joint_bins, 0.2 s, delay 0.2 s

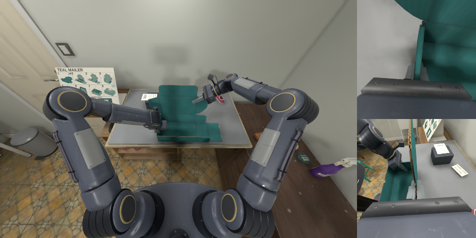R joints 11 45 14 68 26 71 -99, 585 -94 1106, 1 82 -58, 100 -2 -1, 2. L joints 8 44 25 111 93 -38 -99, 509 123 931, 40 0 -92, 0 -100 0, 10. Torso joints 578. Base. Head 0 50. Camera 47 0 1587, 64 0 -77, 0 -100 0

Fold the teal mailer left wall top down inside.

128 128 128 128 128 128 128 0 128 128 128 128 128 128 128 20 128 128 128 128 128 128
